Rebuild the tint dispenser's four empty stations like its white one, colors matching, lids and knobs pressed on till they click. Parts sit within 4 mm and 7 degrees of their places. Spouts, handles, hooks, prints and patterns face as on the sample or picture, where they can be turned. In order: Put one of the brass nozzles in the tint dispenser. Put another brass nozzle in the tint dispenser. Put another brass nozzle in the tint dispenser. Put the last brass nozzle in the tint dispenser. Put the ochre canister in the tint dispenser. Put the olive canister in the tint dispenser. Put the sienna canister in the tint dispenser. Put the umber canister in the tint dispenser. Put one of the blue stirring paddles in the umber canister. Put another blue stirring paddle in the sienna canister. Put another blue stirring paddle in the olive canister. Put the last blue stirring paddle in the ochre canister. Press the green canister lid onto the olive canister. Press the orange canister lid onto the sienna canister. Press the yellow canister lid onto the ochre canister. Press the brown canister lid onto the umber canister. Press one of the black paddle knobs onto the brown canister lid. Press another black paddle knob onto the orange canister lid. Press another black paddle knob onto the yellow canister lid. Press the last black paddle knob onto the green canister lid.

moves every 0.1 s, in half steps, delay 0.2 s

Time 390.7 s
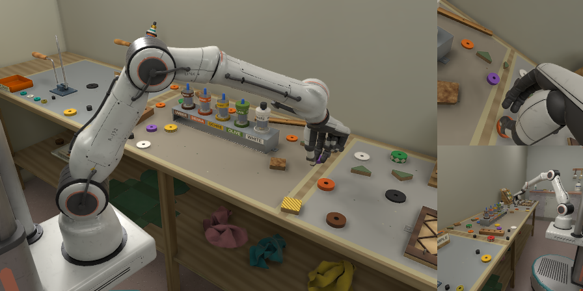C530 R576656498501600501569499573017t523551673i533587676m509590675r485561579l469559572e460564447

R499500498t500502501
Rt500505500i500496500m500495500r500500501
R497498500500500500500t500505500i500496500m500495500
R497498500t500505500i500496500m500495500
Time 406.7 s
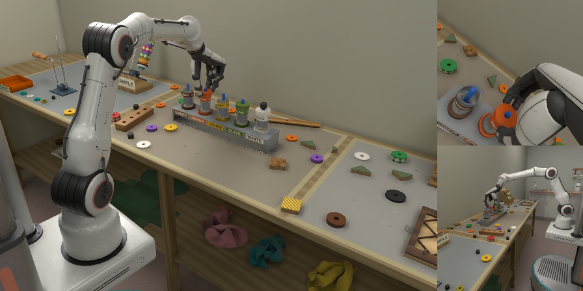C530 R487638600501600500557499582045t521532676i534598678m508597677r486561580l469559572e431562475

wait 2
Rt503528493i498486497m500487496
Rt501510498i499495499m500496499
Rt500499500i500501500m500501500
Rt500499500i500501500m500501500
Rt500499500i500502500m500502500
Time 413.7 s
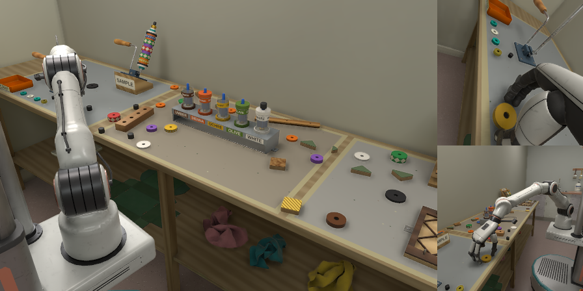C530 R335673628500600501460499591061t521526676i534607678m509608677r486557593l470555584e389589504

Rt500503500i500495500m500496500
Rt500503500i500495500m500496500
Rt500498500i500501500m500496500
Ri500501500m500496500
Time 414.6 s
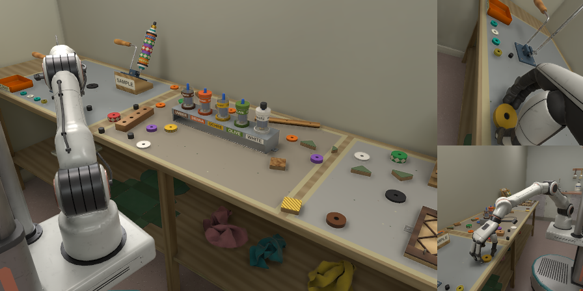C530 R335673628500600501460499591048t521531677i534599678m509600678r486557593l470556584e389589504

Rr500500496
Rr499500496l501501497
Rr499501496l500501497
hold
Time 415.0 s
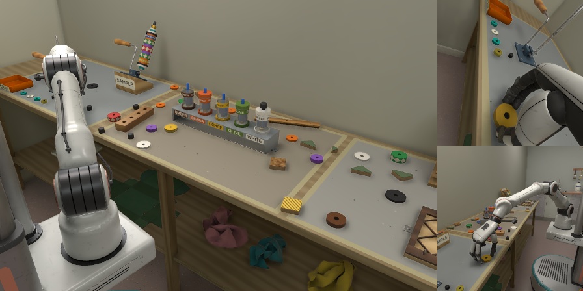C530 R335673628500600501460499591046t521532677i534599678m509600678r486557587l470557578e389589504

Rr500501496l500501497
hold
Rr500501497l500501497
hold
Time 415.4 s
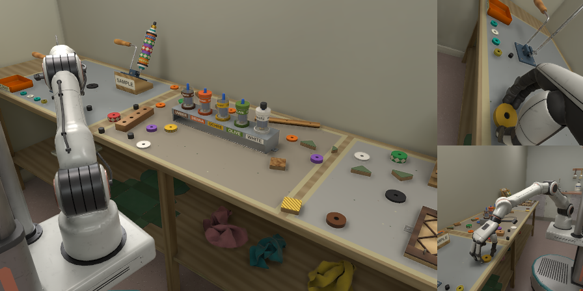C530 R335673628500600501460499591046t521532677i534599678m509600678r486558583l469558575e389589504

R502498499r500502499l500501499
hold
Rr499502499
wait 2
R507480497
R521462494500504500500
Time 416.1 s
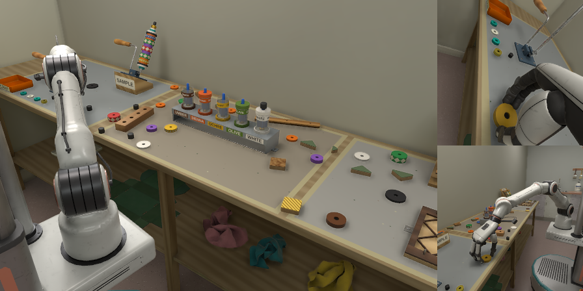C530 R335673628500600501460499591046t521532677i534599678m509600678r485560580l469559572e389589504

R550450488500506500500
R579452480500506500500
R596454476
R598460475500504500500
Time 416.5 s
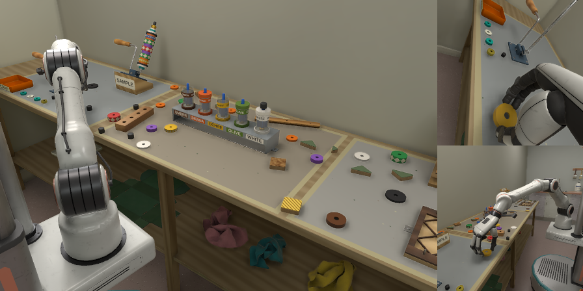C530 R343666626500600501462499593046t521532677i534599678m509600678r485560580l469559572e391584501

R600464474497504500500
R602464474497504500500
R604464473
R604466473499502498500
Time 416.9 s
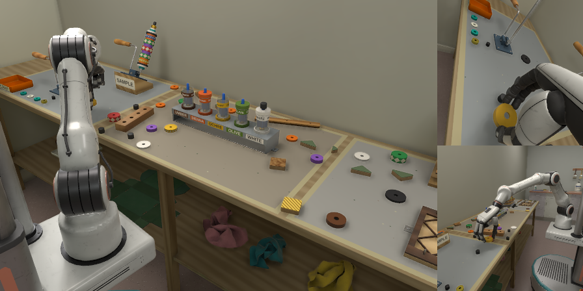C530 R364658621500600501465499594046t521532677i534599678m509600678r485560580l469559572e401573493

R602468474499504498500
R602468474499504498500
R604468473499504498500
R602468474497504500500
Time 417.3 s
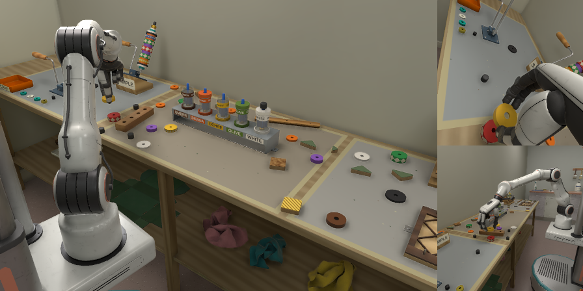C530 R386651615500600502467498595046t521532677i534599678m509600678r485560580l469559572e410566485

R604468475497504500500
R601468475499506498500
R602468474
R604468473499504498500
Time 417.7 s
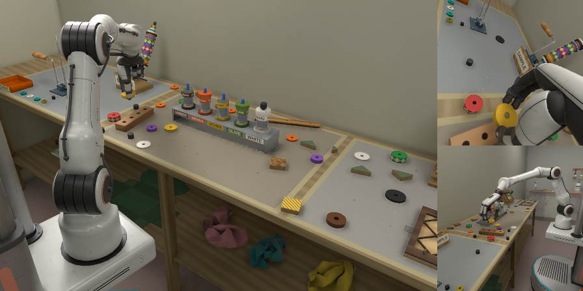C530 R409644610500600501471498596046t521532677i534599678m509600678r485560580l469559572e417562478

R602468474499506498500
R600468474
R602468474499504498500
R602468474497506500500
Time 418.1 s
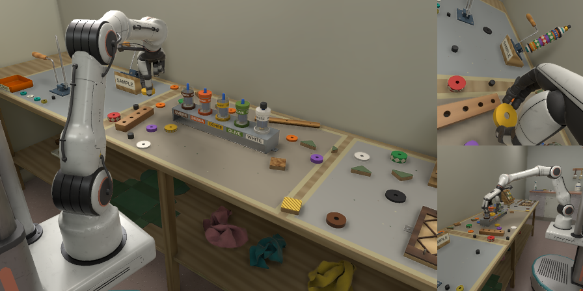C530 R428639605500600502474498597046t521532677i534599678m509600678r485560580l469559572e422559473

R601468475
R601468475499504498500
R602470474499504498500
R604470473499504498500
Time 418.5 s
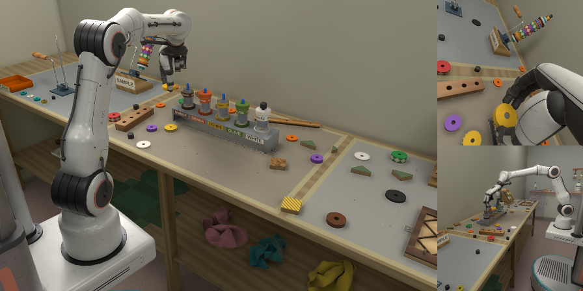C530 R453631599500600501477499597046t521532677i534599678m509600678r485560580l469559572e428559471

R604472473500504500500
R604474473500504500500
R603480471499504498500
R604488473499506498500
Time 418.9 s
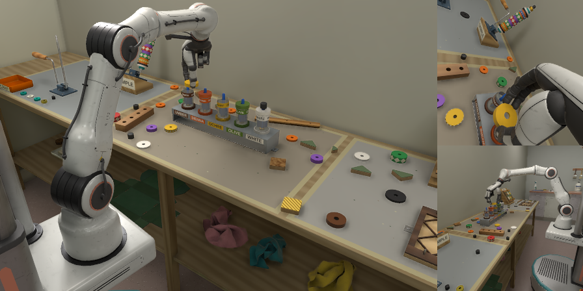C530 R476625593500600501480499598046t521532677i534599678m509600678r485560580l469559572e435561472

R602500474500506500500
R592514474500506500500
R565528481
R531534490500502497500
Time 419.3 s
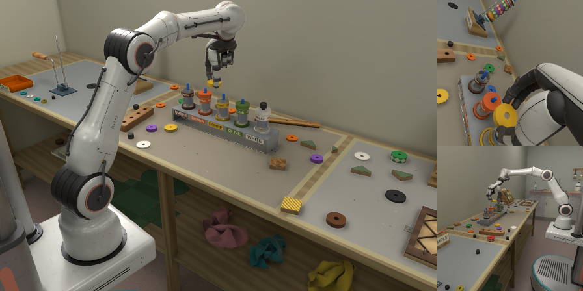C530 R498624588500600501484499599046t521532677i534599678m509600678r485560580l469559572e444565474

R509522495
hold
hold
hold
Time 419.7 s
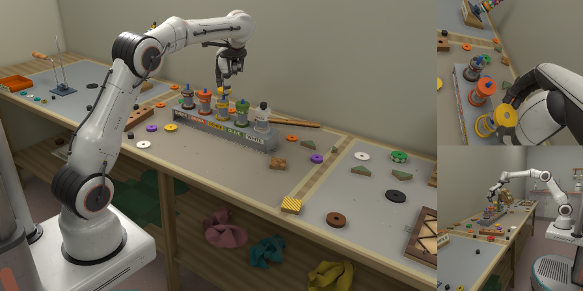C530 R505630586501600501485499599046t521532677i534599678m509600678r485560580l469559572e448567475

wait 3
R499498498
Rt502518496i498490498r500501499
hold
hold
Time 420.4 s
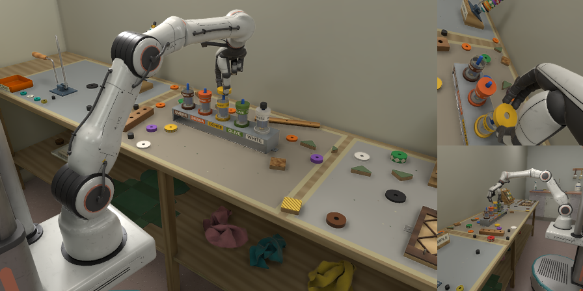C530 R505630586501600501485499599046t521532677i534599678m509600678r485560580l469559572e448567475

R499506496508500501500
R498512494518500503500
R497516490521500504500
R497514490515500503500
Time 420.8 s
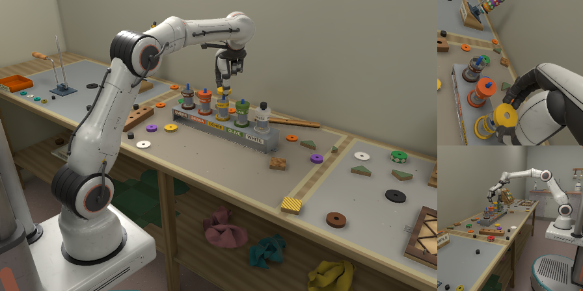C530 R505630586501600503485497599046t522532677i534599678m509600678r486561579l469559572e447566474

R497512490508500501500
R497510490
R498510494
R499510498
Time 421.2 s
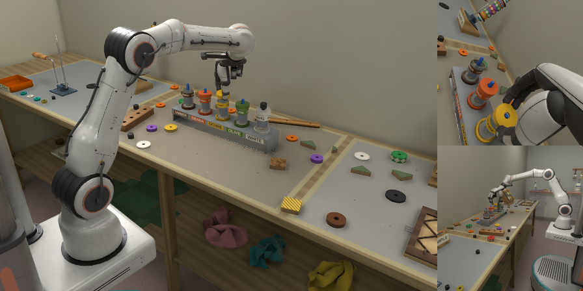C530 R504634585499599515485486598046t522532677i534599678m509600678r486561579l469559572e446563469

R498506504
R497500505498500501500
R498500507489500499500
R499504506482500497500
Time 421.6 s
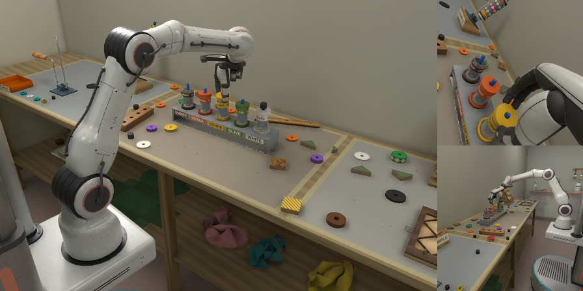C530 R504636586499599514485486598046t522532677i534599678m509600678r486561579l469559572e446563469

R498510504482500497500
R499512498487500497500
R500508497493500498500
R500504497
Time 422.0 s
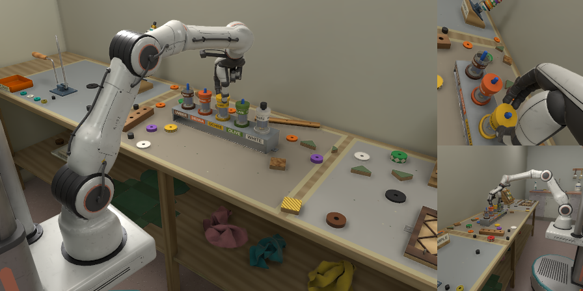C530 R504638586500600503485498599046t522532677i534599678m509600678r486561579l469559572e447566474

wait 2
R500506497t502521495i498487497m500490497
R500510497t503532491i498482495m499484495r500500501
R500512497t503535490i498480495m499483494
R500514497t503536489m499482494r500501500
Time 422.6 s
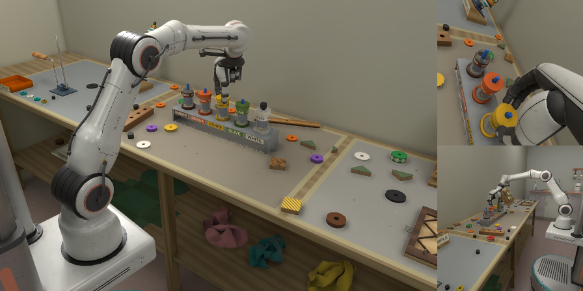C530 R504638586501600501485500599046t522533676i534599678m509600677r486561579l469559572e447567475

R499516496i497480495
R501518494m500483495
R502522496
R500522497
R500526497
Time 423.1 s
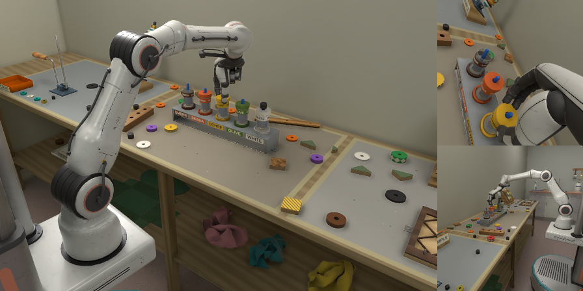C530 R504638586501600501485499599044t521533676i534598678m508599677r486562580l469559572e447567475

R500528497
hold
hold
R500512497
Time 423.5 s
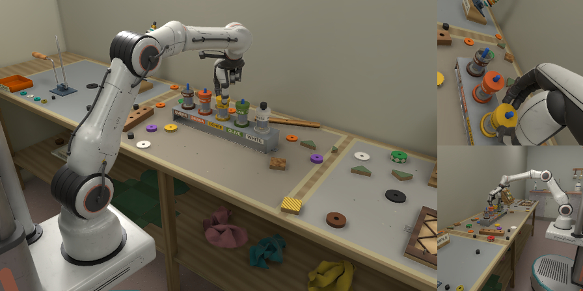C530 R504639586501600501485499599045t521532676i534598678m509598677r486562580l469559572e447567475

R500502497
R500494497
R499488496
R499488496
hold
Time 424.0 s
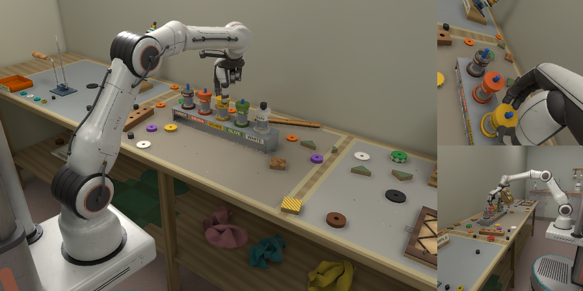C530 R504639586501600501485500599045t521533676i534598678m509599677r486562580l469559572e447567475

R500496497
hold
hold
R500496497
R500494497
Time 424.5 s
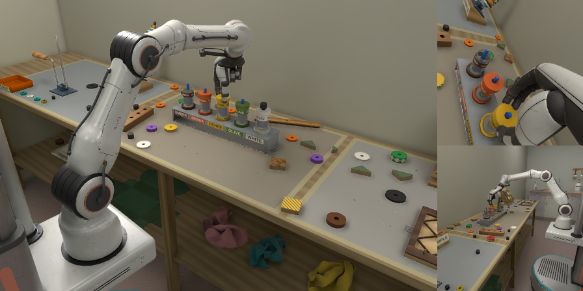C530 R504638586501600501485499599045t521533676i534598678m509599678r486562580l469559572e447567475

hold
hold
hold
R497504497
R497510497
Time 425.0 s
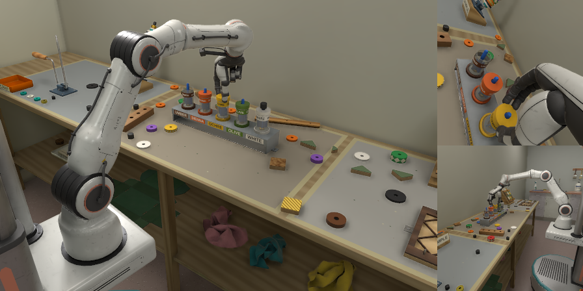C530 R504637586501600501485499599045t521533676i534598678m509599678r486562580l469559572e447567475

R499510496
R500506497
hold
hold
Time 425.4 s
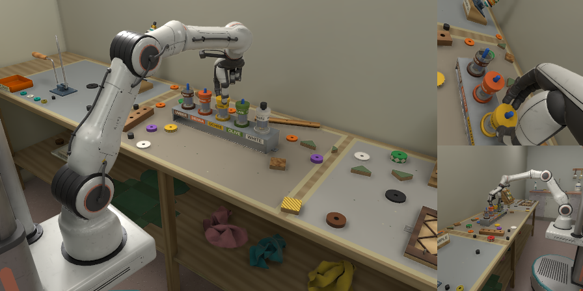C530 R504639586501600501485499599045t521533676i534598678m509599677r486562580l469559572e447567474

Rt502528493i498486496m500487496
Rt501509498i499495499m500496499
Rt500499500i500501500m500501500
Rt500499500i500501500m500501500
Rt500499500i500502500m500502500
Rt500499500i500502500m500502500
Rt500495500i500507500m500506500r500499502l500499502
Rm500506500r500500505l500500504
Rt500497500m500504500r500499506l500499505
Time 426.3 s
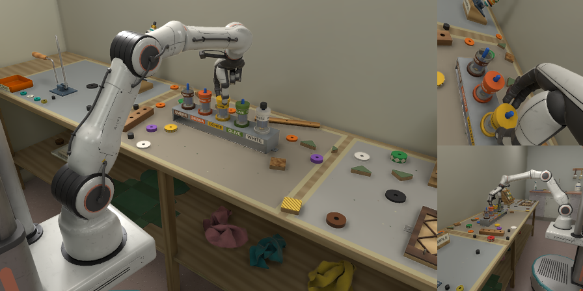C530 R504639586501600501485499599050t521530676i534600678m509601678r486562580l469559572e447567475

Rt501500500i499501500r500495506l501497508
Rt500501500m500499500r500496506
Rr500500504l501499503
Rr500501505l501500502
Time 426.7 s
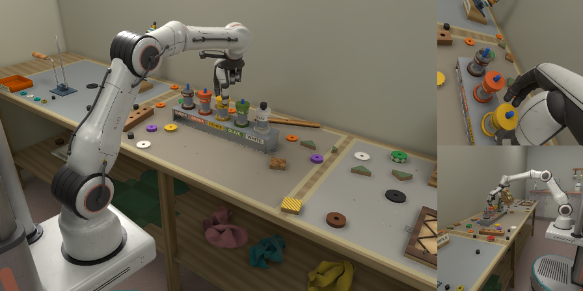C530 R504639586501600501485500599060t521526676i534607678m509607678r486559586l469558578e447567475

Rr500500503l501500502
hold
R500494497t500497500i500503500m500504500r500499501l500499502
R500474497r500500501
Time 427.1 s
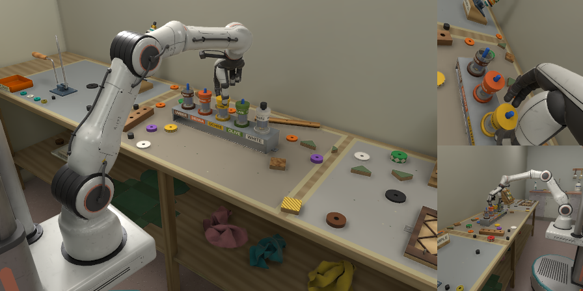C530 R504639586501600501485500599059t521526676i533607678m509606678r486558592l470556583e447567475

R500452497t500497500
R502432493500506500500
R507428484500510500500
R523432458500514500500
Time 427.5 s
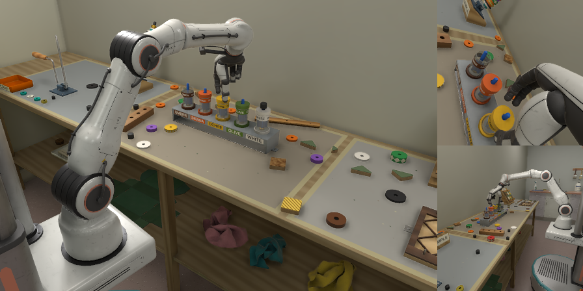C530 R504634586501600501485499599065t521524676i533609678m509610678r486557594l469555585e447566474

R540448432500516500500
R547470415500516500500
R551490410498514501500
R552504409498510501500
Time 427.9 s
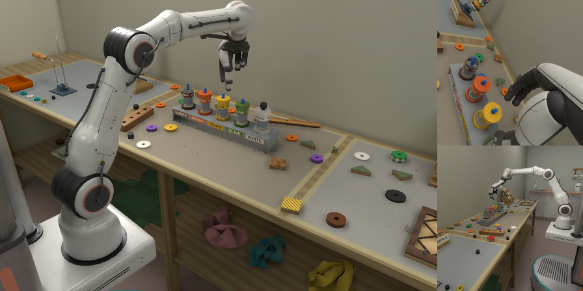C530 R509621577501600501495499600065t521523676i533609678m509610678r486557594l469555585e445563468

R552512409498508501500
R551518410500508500500
R551522410499508498500
R551526410497508500500
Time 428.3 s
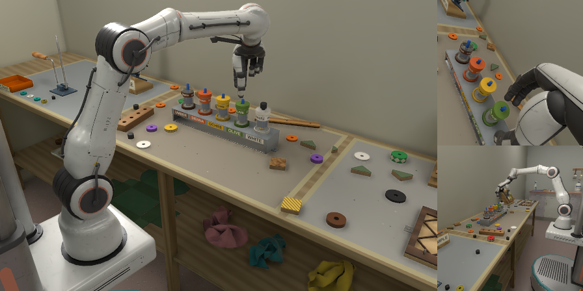C530 R520621558501600501504499600065t521523676i533609678m509610678r486557594l469555585e443559459

R550528413497510500500
R552528412497510500500
R549524411498510501500
R549526411498510501500
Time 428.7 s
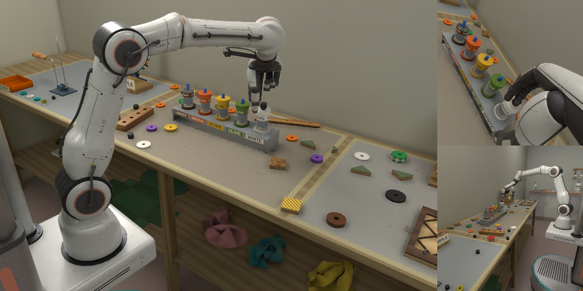C530 R530626541501600501510499599065t521523676i533609678m509610678r486557594l469555585e444557452

R549528411499510498500
R549528411499510498500
R549524411497510500500
R549526411497510500500
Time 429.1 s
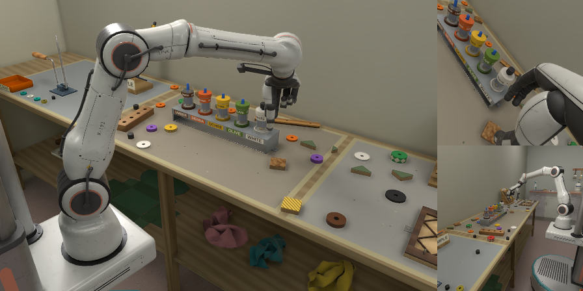C530 R543633519501600501519499598065t521523676i533609678m509610678r486557594l469555585e446557448

R550526413499510498500
R550528413499510498500
R549526411497508500500
R549528414497508500500
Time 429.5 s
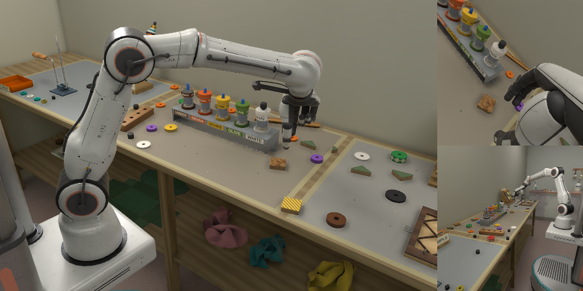C530 R554638500501600501526499597065t521523676i533609678m509610678r486557594l469555585e451559444

R549528414499508498500
R548530413500508500500
R547530415499508498500
R549534417499508498500
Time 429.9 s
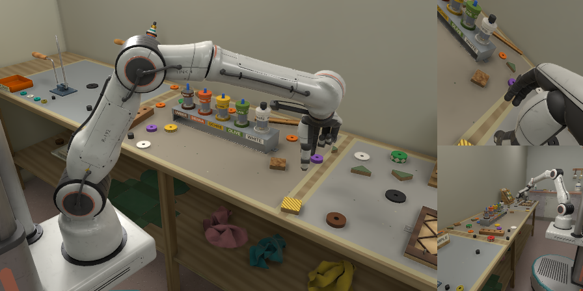C530 R565645481501600500532499595065t521523676i533609678m509610678r486557594l469555585e458562439

R547538418499508498500
R546544419499512498500
R541546426499514498500
R528542449499510498500
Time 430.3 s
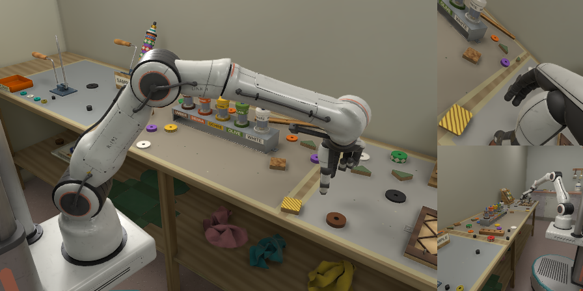C530 R576653462500600501538499593065t521523676i533609678m509610678r486557594l469555585e467568433

R514536473
R504520489499502498500
R499504498
hold
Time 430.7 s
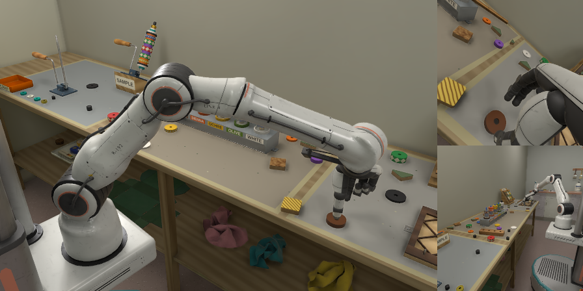C530 R583662451500600501544499590065t521523676i533609678m509610678r486557594l469555585e474573429

hold
R498498501499500498500
hold
R496508501
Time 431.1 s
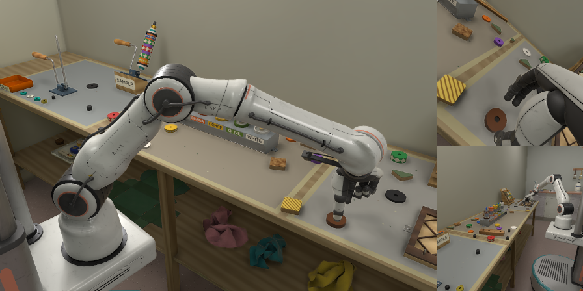C530 R583663450501600501545499590065t521523676i533609678m509610678r486557594l469555585e474573429

R493524501
R494534502
R494536502
R496528501
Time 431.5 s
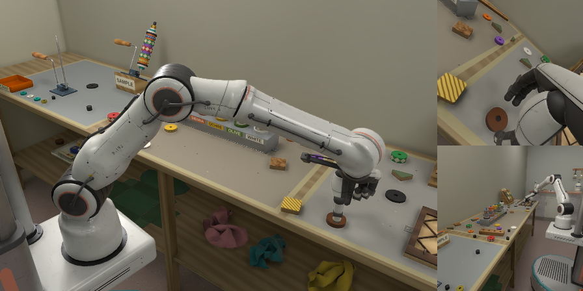C530 R583665450501600500545499589065t521523676i533609678m509610678r486557594l469555585e474573429

R497520500
R497510500
R497504500
hold
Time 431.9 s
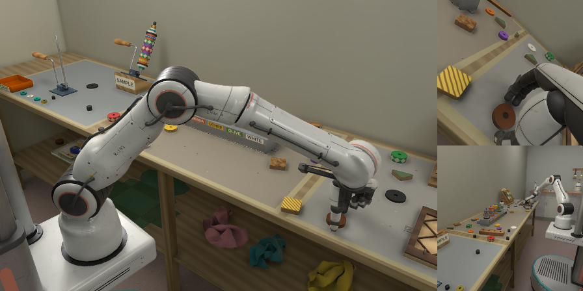C530 R582673451501600500545499590065t521523676i533609678m509610678r486557594l469555585e475574429

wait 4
R497498503
hold
hold
hold
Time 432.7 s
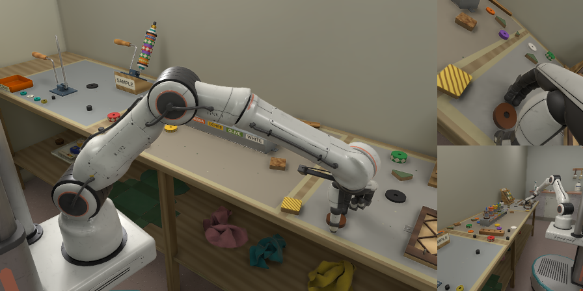C530 R582674450501600500545499590065t521523676i533609678m509610678r486557594l469555585e475575429

R498496501t500506500i500495500m500495500
hold
R498498501i500495500m500495500
Rt500504500i500495500m500495500
Rt500503500i500495500m500495500
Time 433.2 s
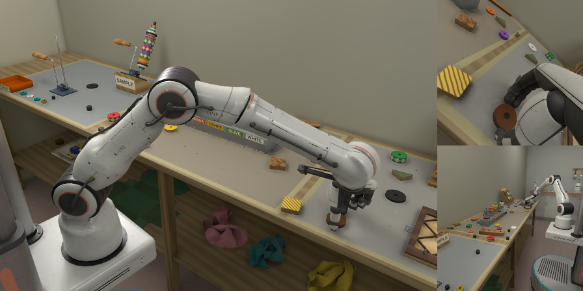C530 R582673451501600500545499590056t521528676i533605678m509606678r486557594l469555585e475575429

Rt500503500i500494500m500495500
Rt500499500i500499500m500495500
Rt500503500i500498500m500499500
Rt501510499i500496499m500497499r500500497l501501497
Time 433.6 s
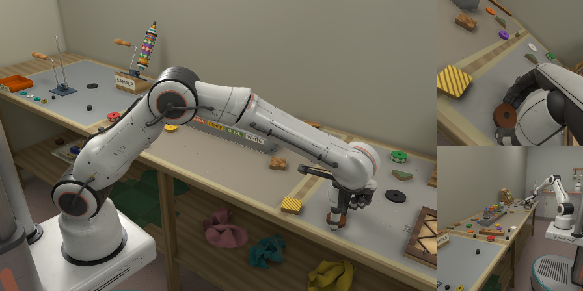C530 R582673451501600500545499590050t521530677i533601678m509601678r486557594l469555585e475575429

Rt501518497i499492498m500495498r500500496l501501496
Rt501518497i499491498m500493498r500500496
Rt501519496i499490498m500491497r500500496l501501496
Rr500500496
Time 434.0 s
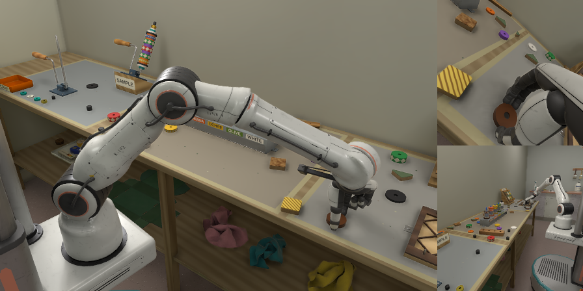C530 R582673451501600500545499590047t521531677i534599678m509600678r486557591l470556582e475575429

Rr500500496l501501497
Rr500501496l500501497
hold
Rr500501496l500501497
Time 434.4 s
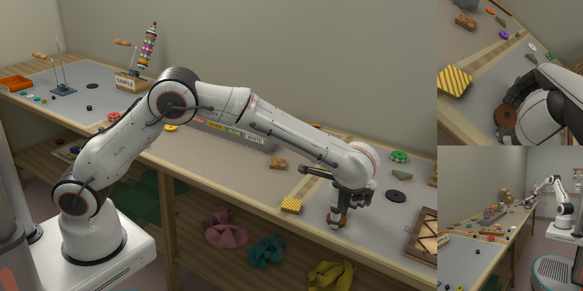C530 R582673451501600500545499590046t521532677i534599678m509600678r486557586l470557578e475575429

hold
Rt502518496r499501497l500501497
hold
R497494503r499502498l500501498
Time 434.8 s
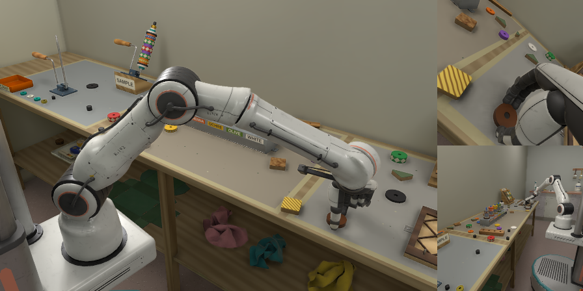C530 R582673451501600500545499590046t521532677i534599678m509600678r486558582l470558574e475575429

R495474504
R492452509
R477434529
R460430553
R447436571498498501500
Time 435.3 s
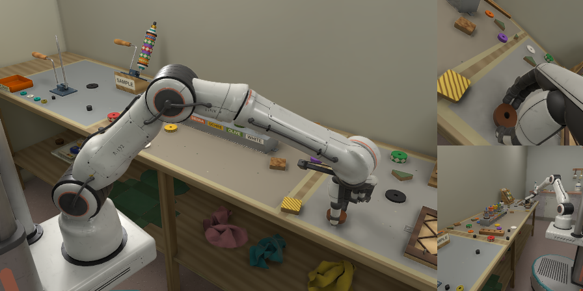C530 R582669452501600500545499590046t521532676i534599678m509600678r486560580l469559572e473573430

R440448579
R439458583
R439464583
R435468586
